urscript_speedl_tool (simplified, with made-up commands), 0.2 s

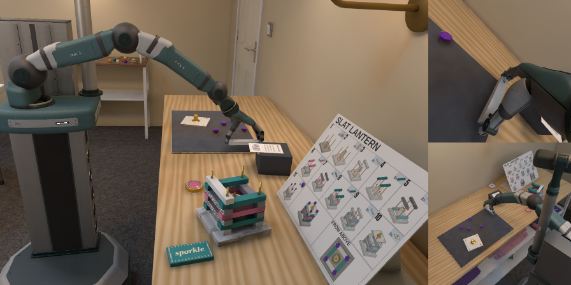R 142 507 1220, 2 100 0, 99 -2 14, 96, tips 15 -20 119, 22 112 121, 4 111 122. Base. Camera 545, 2 39 92, 100 -5 0

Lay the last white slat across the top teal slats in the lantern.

speedl(in_tool([-0.002, 0.000, -0.074, 0.00, 0.00, 0.00]), a=5)
rq_move(0)
set_thumb([0.000, 0.000, 0.000])
set_index([-0.003, 0.005, -0.003])
set_middle([0.000, 0.000, 0.000])
set_base([0.000, 0.000, 0.00])
